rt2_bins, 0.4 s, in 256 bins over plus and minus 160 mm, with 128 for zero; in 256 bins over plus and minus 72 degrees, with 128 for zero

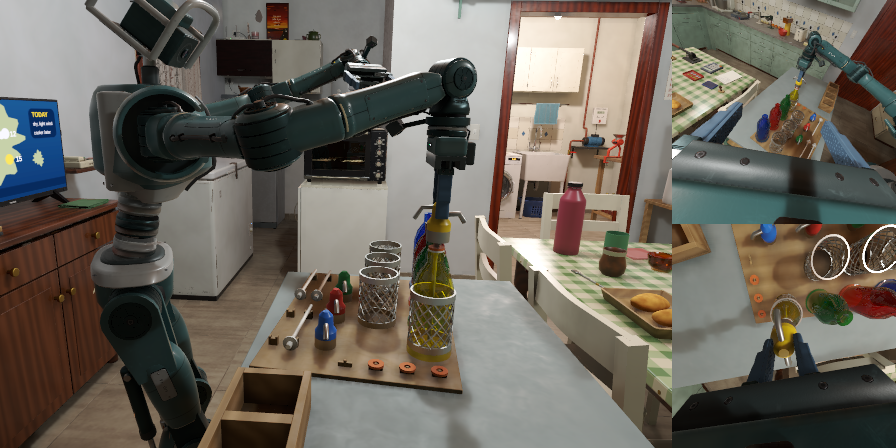R 471 -531 271, -1 0 -100, 42 91 0, 27. L 596 -9 500, -4 -93 -37, -100 4 0, 110. Base. Camera 37 -1167 421, 35 91 -23, 93 -36 2

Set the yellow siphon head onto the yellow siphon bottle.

0 129 131 114 128 128 128 218 128 128 128 128 128 128 0 128 128 128
